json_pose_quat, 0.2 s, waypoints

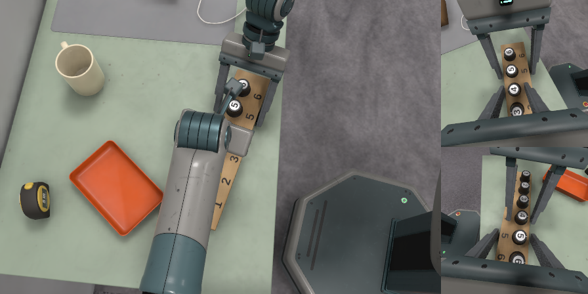R 529 -116 20, 4 53 -85, 100 -8 0, 89. L 544 -65 36, -3 -41 -91, -100 8 0, 54. Camera 469 218 830, 9 -29 -95, -96 -28 -1
{"right": {"position": [0.529, -0.116, 0.020], "rotation": [0.188, -0.705, -0.653, -0.204], "gripper": 0.089}, "left": {"position": [0.544, -0.065, 0.036], "rotation": [0.154, 0.665, -0.717, 0.142], "gripper": 0.054}}

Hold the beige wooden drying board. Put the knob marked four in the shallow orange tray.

{"right": {"position": [0.529, -0.117, 0.020], "gripper": 0.048}, "left": {"rotation": [0.150, 0.664, -0.718, 0.144], "gripper": 0.045}}
